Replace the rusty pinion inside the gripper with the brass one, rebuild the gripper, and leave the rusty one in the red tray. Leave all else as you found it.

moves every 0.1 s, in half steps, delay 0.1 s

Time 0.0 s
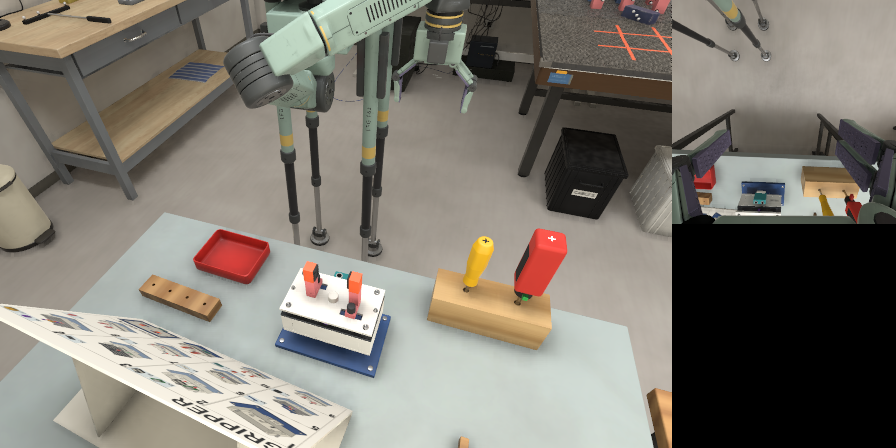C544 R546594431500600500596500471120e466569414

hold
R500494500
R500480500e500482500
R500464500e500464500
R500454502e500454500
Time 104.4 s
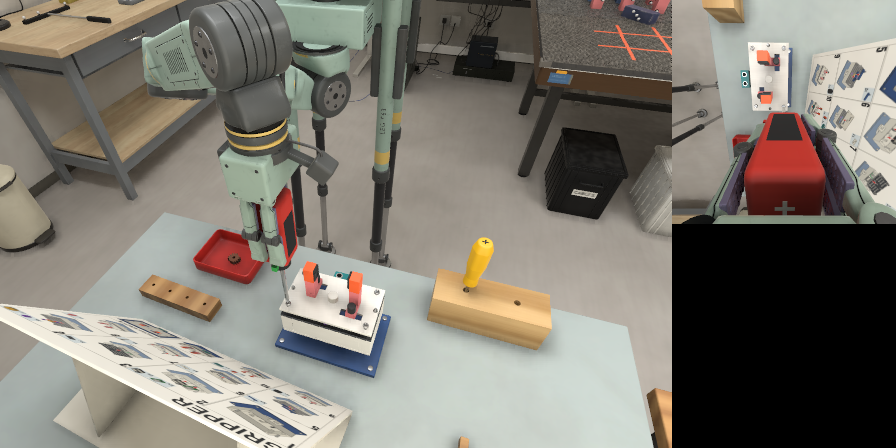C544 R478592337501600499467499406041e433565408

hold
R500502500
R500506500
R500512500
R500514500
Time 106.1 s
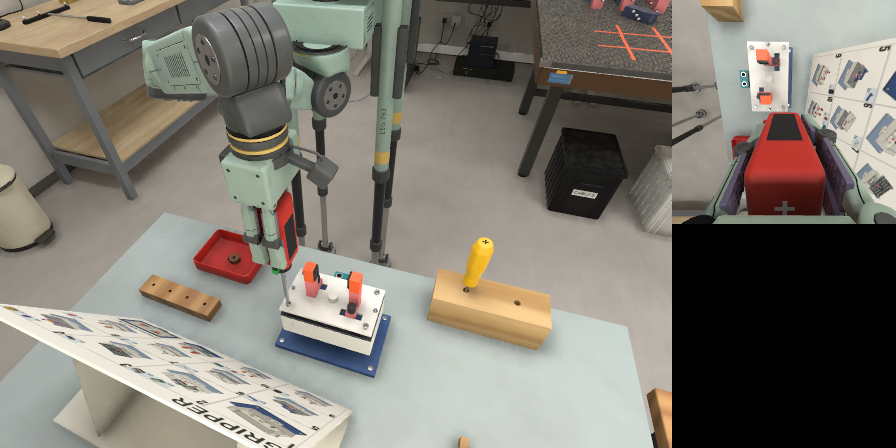C544 R478593337501600499467499406041e432566408

hold
hold
hold
R498516498
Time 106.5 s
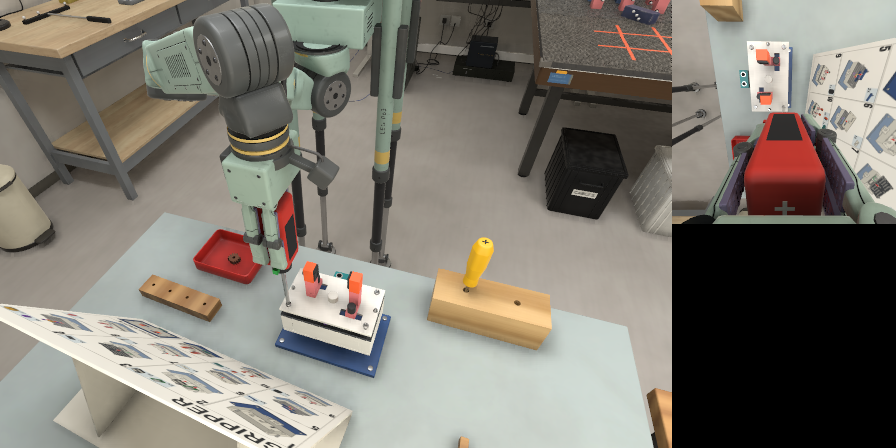C544 R479593337501600499467499406041e432566408

hold
hold
R500516498
hold
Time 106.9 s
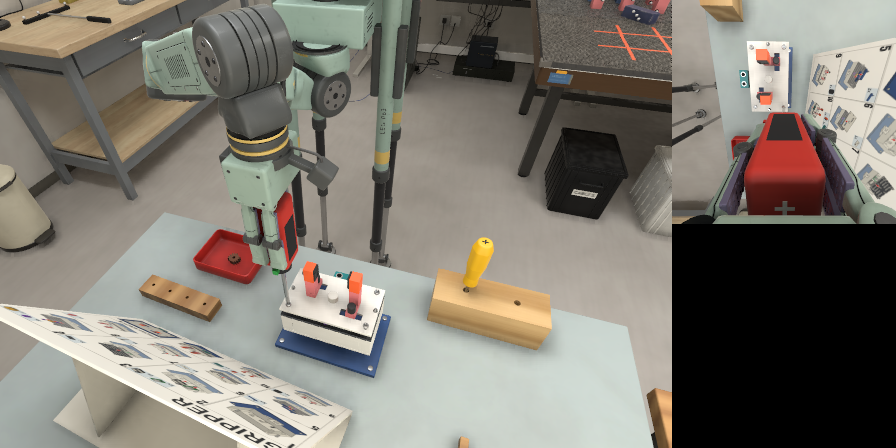C544 R478594337501600499467499406041e432566408

R500516498
hold
R498516498
hold
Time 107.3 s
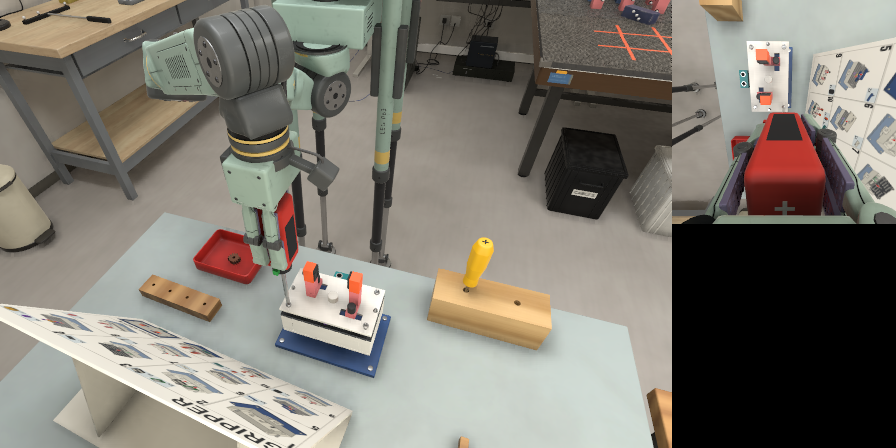C544 R479594337501600499467499406041e432566408

hold
hold
hold
hold
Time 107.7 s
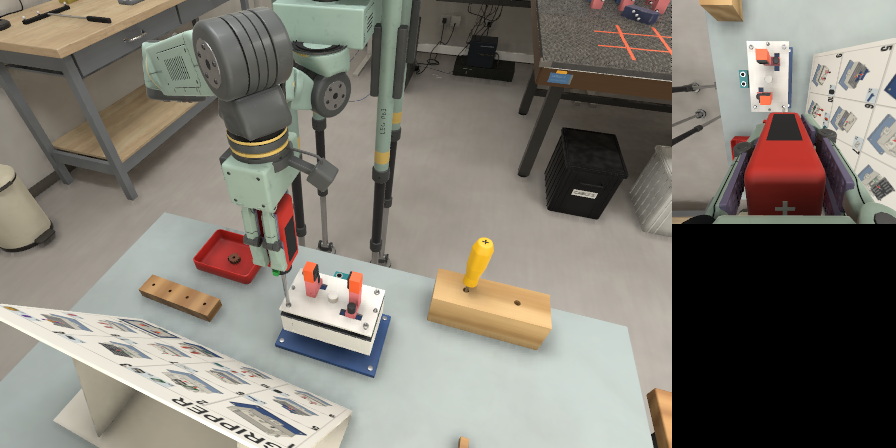C544 R478594337501600499467499405041e432566408

R500512498502502500500
hold
hold
hold
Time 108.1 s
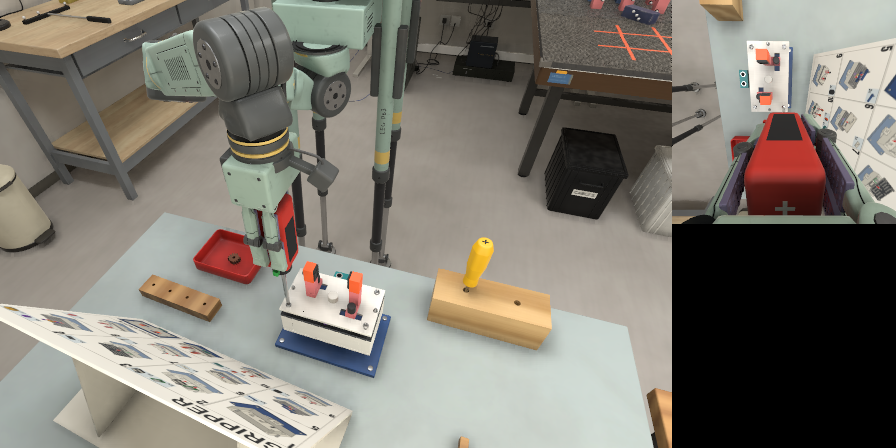C544 R478594337501600499468499405041e432566408

hold
hold
hold
hold
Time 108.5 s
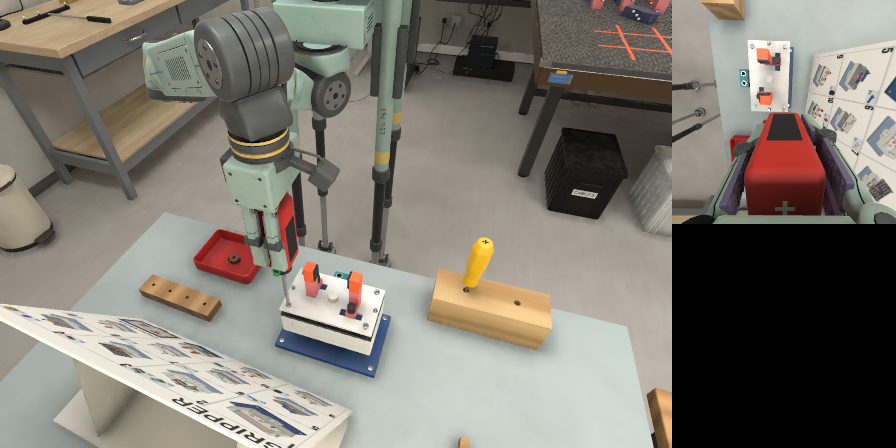C544 R479594337501600499469499405041e432566408

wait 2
R498508498500502500500
R498502498500500500500
R498492500
R502482498500500500500
R510476495
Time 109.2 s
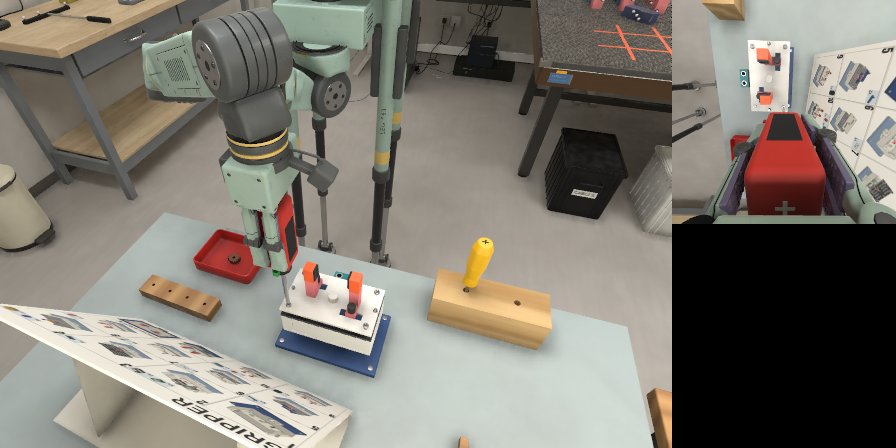C544 R478594337501600499469500405041e432566408

R527474490
R554486478500502500500
R577494465500504500500
R591496464
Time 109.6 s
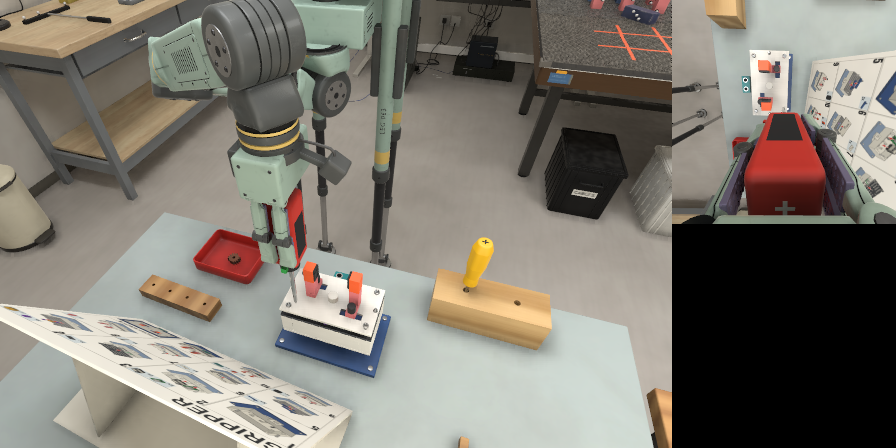C544 R483591335501600499468500405041e437564405

R590498470
R584500476
R571502481
R549504487
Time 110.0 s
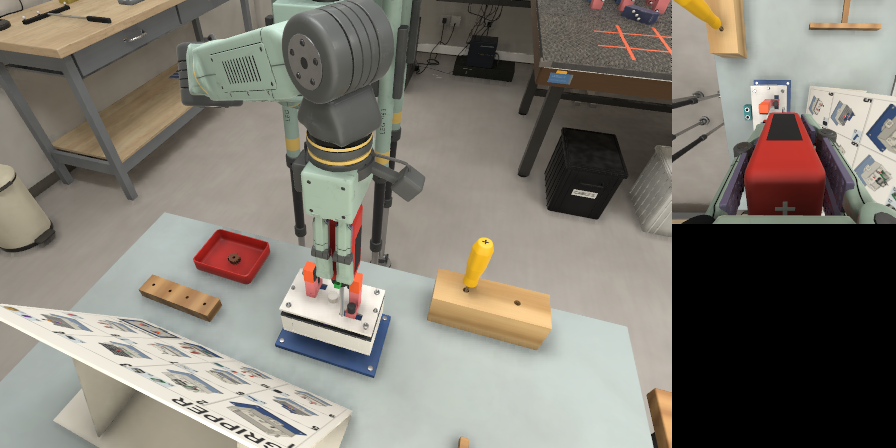C544 R502591328501600500467500406041e452563396

R524504494
R506502498
hold
hold
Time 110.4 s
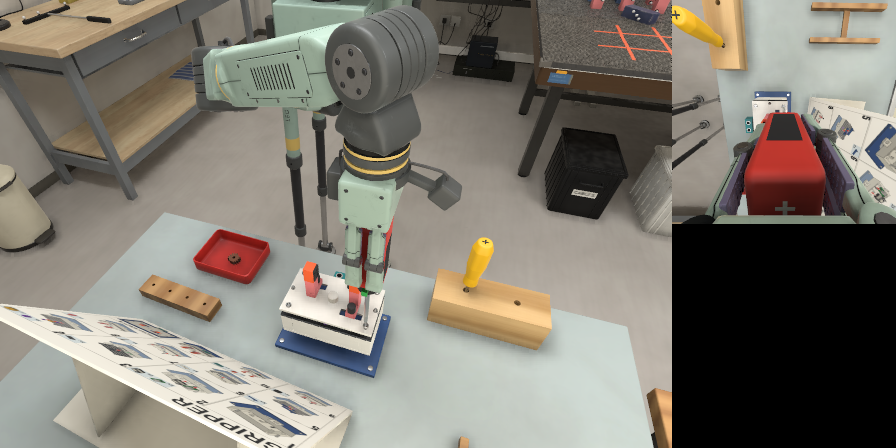C544 R508592326501600499467500406041e457563394

R502502500500502500500
R502506500
R502512502
R500514502
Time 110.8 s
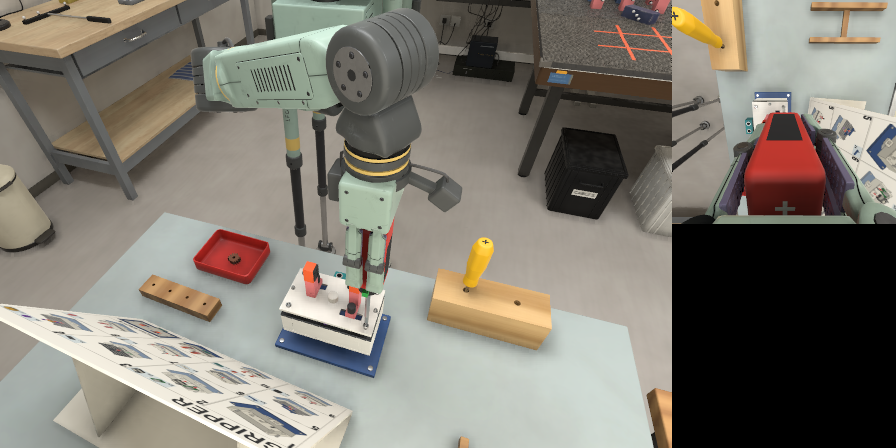C544 R509592326501600499466500406041e456563393

R500512500
R500514498
hold
hold
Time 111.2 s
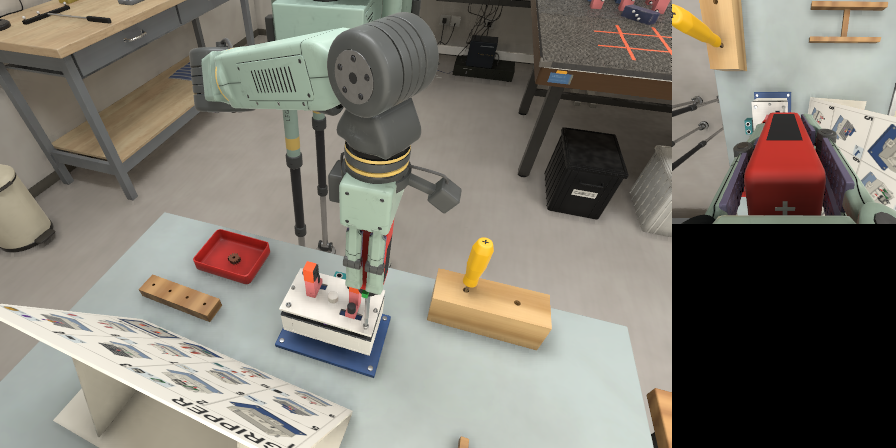C544 R509593327501600499466499406041e456564394

hold
hold
hold
hold
